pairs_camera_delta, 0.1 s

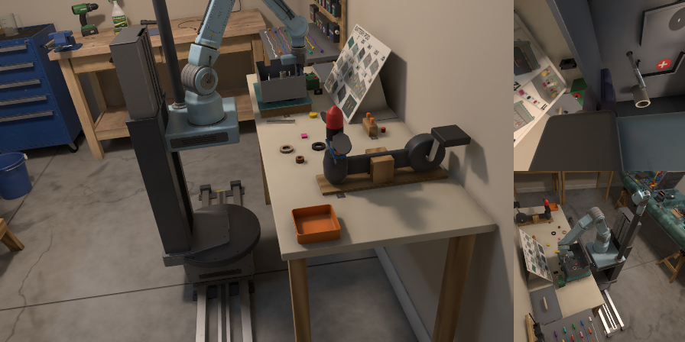R 185 -413 1787, 11 85 52, -99 13 -1, 2. Base. Camera 1539, -11 -85 -52

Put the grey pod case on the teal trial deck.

position x=+0 y=+8 z=+5 rotation rx=+0.0 ry=-0.3 rz=+0.5 grip=-2 | base forward=+0 left=+0 turn_left=+0.0
